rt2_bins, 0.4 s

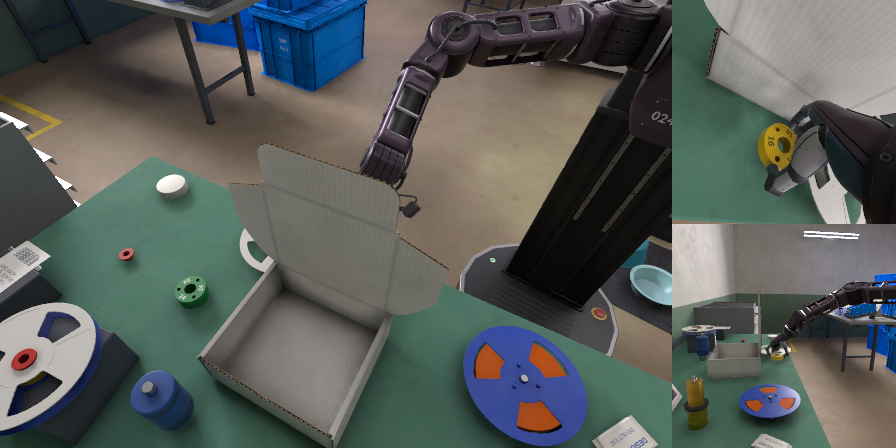R 606 -381 41, 0 0 -100, 99 -14 0, 35, tips 13 6 95, 13 72 96, 5 38 52, -8 35 47, -18 35 43. Base. Camera 940 -136 617, -52 -42 -74, -61 79 -1

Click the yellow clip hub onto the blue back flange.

0 127 131 129 128 127 130 191 128 128 128 128 128 128 128 128 128 128 128 128 128 128 128 128 128 128
